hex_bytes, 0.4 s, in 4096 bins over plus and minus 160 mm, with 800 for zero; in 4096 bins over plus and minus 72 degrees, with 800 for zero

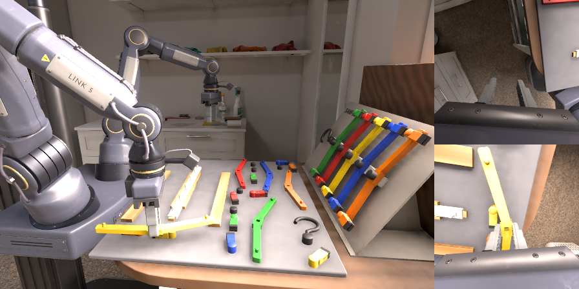R -138 311 473, 0 100 1, 10 0 -99, 21. L -27 206 1150, 0 100 0, -45 0 -89, 40. Base. Camera 1190, -1 27 96, 100 2 0

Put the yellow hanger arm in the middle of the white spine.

8AA5BE76880D808486FEF800800800800800800A30800800800
